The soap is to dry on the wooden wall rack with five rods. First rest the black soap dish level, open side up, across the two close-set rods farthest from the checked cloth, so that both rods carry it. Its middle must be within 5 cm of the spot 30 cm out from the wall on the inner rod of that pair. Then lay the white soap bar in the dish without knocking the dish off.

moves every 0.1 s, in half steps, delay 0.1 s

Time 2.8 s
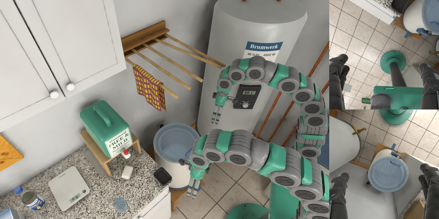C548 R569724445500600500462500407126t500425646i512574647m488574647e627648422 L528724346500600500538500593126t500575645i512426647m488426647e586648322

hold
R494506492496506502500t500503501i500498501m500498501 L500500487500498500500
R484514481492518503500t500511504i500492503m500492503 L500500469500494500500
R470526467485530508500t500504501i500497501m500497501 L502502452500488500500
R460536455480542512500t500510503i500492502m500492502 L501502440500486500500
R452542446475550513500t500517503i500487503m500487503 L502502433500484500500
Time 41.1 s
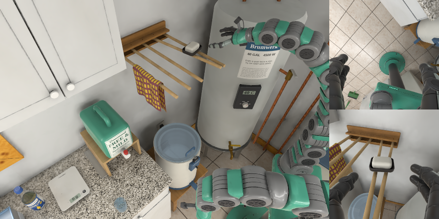C548 R559630478429542556557489581097t500443646i512556647m488557647e658632416 L529725309500600500510500600126t500575645i512426647m488426647e591645300

done
